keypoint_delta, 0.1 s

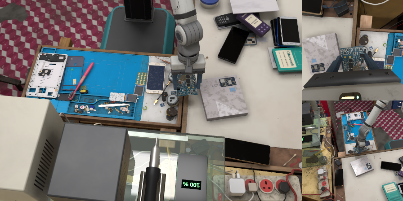R 96 1023 602, 2 96 -28, -100 0 -4, 71. Camera 1115, -3 88 47, 100 3 0

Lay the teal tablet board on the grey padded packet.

R552500489498501503507501498
